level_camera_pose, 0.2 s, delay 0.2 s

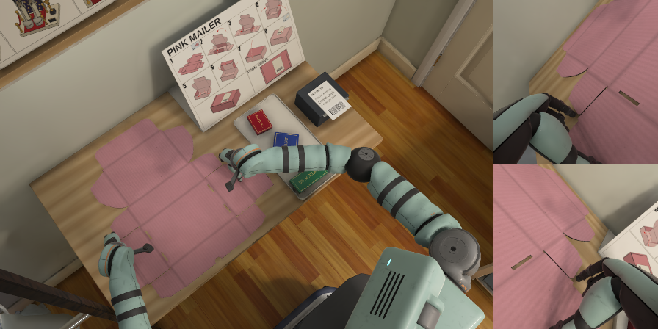R -48 1346 517, 7 99 -10, -62 12 77, 50, tips 13 -3 104, 13 83 105, 5 36 62. L -349 1346 275, 7 99 -9, 62 -12 -77, 50, tips 13 3 104, 13 -82 105, 5 -36 62. Base. Camera 2222, 0 93 37, 100 0 0
R488836379507599490438512577050t500500500i500500500m500500500 L413836319507599491562488423050t500500500i500500500m500500500 B500500500

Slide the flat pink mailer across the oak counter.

R496837371507599490440512579049i500498501m500500501 L419837312508599490560488421049i500501500
